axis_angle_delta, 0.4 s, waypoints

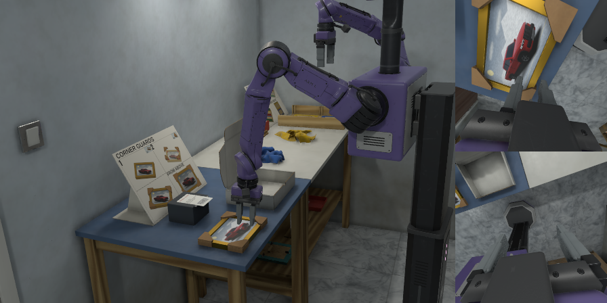R 354 -233 517, 0 0 -100, 0 -100 0, 94. L 399 366 75, 6 6 -100, -96 -28 -7, 32. Base. Camera -304 1522 757, 52 -80 -31, -84 -53 -5

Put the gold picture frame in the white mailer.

right position: 0.0 0.0 0.0
left position: -0.6 -2.3 0.7; rotation: -0.30 0.33 -0.89 10.7
base: 0.0 0.0 0.0
